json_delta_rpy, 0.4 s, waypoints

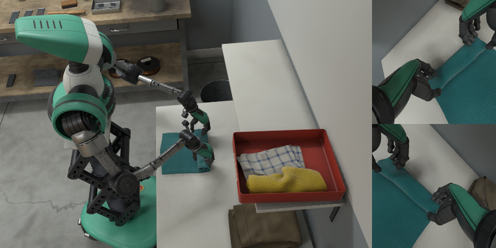R 459 -103 843, -23 5 -97, 96 18 -22, 33, tips 15 23 124, 21 71 125, 4 71 125, -13 71 122, -27 73 109. L 463 63 845, -24 -5 -97, -95 23 22, 34, tips 15 -22 124, 21 -71 125, 4 -71 125, -12 -72 121, -27 -74 109. Base. Camera 387 -1137 2241, 1 67 -74, 100 -8 -6

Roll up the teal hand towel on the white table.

{"right": {"position": {"x": 28.0, "y": -0.4, "z": -4.4}, "rotation": {"roll": -0.5, "pitch": 2.2, "yaw": 0.0}, "grip": 0.34, "thumb": {"thumb_x": -0.1, "thumb_y": 0.1, "thumb_z": 0.0}, "index": {"index_x": 0.0, "index_y": -0.1, "index_z": 0.0}, "middle": {"middle_x": 0.8, "middle_y": 0.8, "middle_z": -0.5}, "little": {"little_x": 0.1, "little_y": 0.1, "little_z": 0.0}}, "left": {"position": {"x": 29.8, "y": -0.5, "z": -4.2}, "rotation": {"roll": 0.4, "pitch": 2.5, "yaw": -0.6}, "thumb": {"thumb_x": 0.0, "thumb_y": -0.1, "thumb_z": 0.0}, "index": {"index_x": 0.0, "index_y": 0.1, "index_z": 0.0}, "middle": {"middle_x": 0.1, "middle_y": -0.2, "middle_z": -0.1}, "little": {"little_x": 0.3, "little_y": 0.4, "little_z": -0.5}}, "base": {"forward": -0.1, "left": 0.0, "turn_left": 0.0}}
